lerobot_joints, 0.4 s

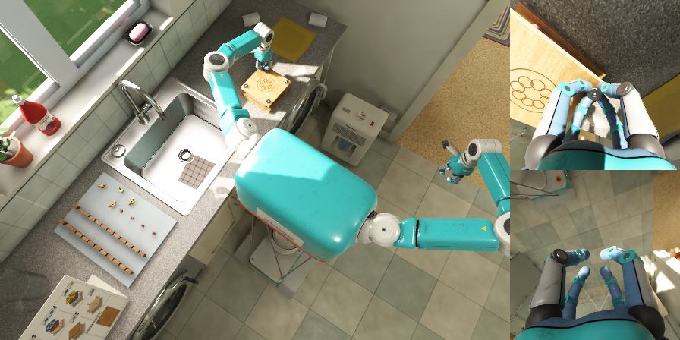R joints 115 84 -117 109 112 -72 96, 418 -382 231, 0 0 -100, 50 -86 0, 26, tips 0 -20 123, 20 0 123, 0 20 123, -20 0 123. L joints 58 73 -66 70 -88 77 93, 496 526 80, 1 0 -100, 11 99 0, 15, tips 0 14 123, 14 0 123, 0 -14 123, -14 0 122. Torso joints 556. Base. Camera -343 -99 1438, 27 23 -93, 60 -80 -3
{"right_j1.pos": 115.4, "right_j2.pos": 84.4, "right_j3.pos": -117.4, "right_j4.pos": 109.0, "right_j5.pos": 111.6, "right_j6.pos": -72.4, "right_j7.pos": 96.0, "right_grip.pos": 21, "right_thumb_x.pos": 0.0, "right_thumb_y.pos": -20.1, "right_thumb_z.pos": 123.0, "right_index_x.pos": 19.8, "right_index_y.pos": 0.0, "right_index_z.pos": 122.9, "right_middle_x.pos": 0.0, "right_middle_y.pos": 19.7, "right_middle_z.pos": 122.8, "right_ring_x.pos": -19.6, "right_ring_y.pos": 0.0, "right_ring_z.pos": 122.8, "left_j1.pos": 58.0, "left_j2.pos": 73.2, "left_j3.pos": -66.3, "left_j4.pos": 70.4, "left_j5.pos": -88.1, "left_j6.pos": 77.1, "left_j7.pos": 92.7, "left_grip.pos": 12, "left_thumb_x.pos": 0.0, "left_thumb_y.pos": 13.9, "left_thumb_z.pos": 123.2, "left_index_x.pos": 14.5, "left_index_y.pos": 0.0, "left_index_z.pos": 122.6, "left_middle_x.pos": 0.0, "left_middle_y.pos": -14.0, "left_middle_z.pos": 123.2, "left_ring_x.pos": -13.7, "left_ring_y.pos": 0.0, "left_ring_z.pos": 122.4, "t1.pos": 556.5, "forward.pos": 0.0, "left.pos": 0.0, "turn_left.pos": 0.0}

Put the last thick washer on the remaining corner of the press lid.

{"right_j1.pos": 115.4, "right_j2.pos": 84.4, "right_j3.pos": -117.4, "right_j4.pos": 109.1, "right_j5.pos": 111.6, "right_j6.pos": -72.4, "right_j7.pos": 95.9, "right_grip.pos": 21, "right_thumb_x.pos": 0.0, "right_thumb_y.pos": -20.0, "right_thumb_z.pos": 122.6, "right_index_x.pos": 20.0, "right_index_y.pos": 0.0, "right_index_z.pos": 123.0, "right_middle_x.pos": 0.0, "right_middle_y.pos": 20.0, "right_middle_z.pos": 122.9, "right_ring_x.pos": -19.8, "right_ring_y.pos": 0.0, "right_ring_z.pos": 122.9, "left_j1.pos": 58.9, "left_j2.pos": 73.9, "left_j3.pos": -66.0, "left_j4.pos": 71.0, "left_j5.pos": -87.8, "left_j6.pos": 78.4, "left_j7.pos": 93.0, "left_grip.pos": 19, "left_thumb_x.pos": 0.0, "left_thumb_y.pos": 19.7, "left_thumb_z.pos": 123.6, "left_index_x.pos": 19.3, "left_index_y.pos": 0.0, "left_index_z.pos": 123.0, "left_middle_x.pos": 0.0, "left_middle_y.pos": -19.5, "left_middle_z.pos": 123.4, "left_ring_x.pos": -18.5, "left_ring_y.pos": 0.0, "left_ring_z.pos": 122.9, "t1.pos": 556.5, "forward.pos": 0.0, "left.pos": 0.0, "turn_left.pos": 0.0}
